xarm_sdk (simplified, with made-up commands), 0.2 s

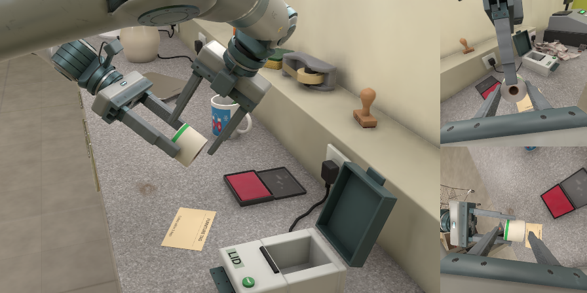R 508 -397 178, -16 51 -85, 26 -80 -53, 82. L 500 -371 156, 26 -80 -53, -95 -31 0, 64. Camera -78 -963 575, 67 58 -46, 64 -76 -1
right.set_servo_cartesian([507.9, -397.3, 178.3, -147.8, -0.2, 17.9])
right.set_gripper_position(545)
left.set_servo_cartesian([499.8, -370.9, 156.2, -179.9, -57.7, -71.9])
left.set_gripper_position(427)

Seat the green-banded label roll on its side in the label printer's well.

right.set_servo_cartesian([508.6, -396.9, 178.3, -147.9, -0.2, 17.9])
right.set_gripper_position(313)
left.set_servo_cartesian([499.8, -370.9, 156.4, -179.9, -57.8, -71.8])
left.set_gripper_position(399)
